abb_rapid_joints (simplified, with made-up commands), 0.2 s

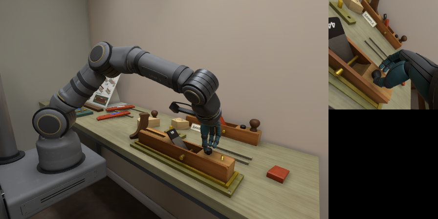R joints 39 38 -46 79 65 75 -96, 327 -424 93, 0 0 -100, 100 -1 0, 25, tips 13 21 104, 18 59 105, 4 59 105. Torso joints 499. Base. Camera -122 -622 335, 74 62 -27, 65 -76 3
MoveAbsJ [38.6,37.6,-46.2,78.8,65.3,75.2,-95.6], v10, fine, tool0;
g_MoveTo 25.3;
Set_thumb [12.7,21.0,104.4];
Set_index [17.9,58.7,105.1];
Set_middle [3.6,59.1,104.8];
Set_torso [499.2];
Set_base [0.0,0.0,0.0];

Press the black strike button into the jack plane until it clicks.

MoveAbsJ [38.7,37.4,-46.3,78.4,65.0,75.6,-95.2], v20, fine, tool0;
g_MoveTo 18.5;
Set_thumb [12.6,24.1,104.3];
Set_index [17.9,54.7,105.1];
Set_middle [3.6,55.1,104.8];
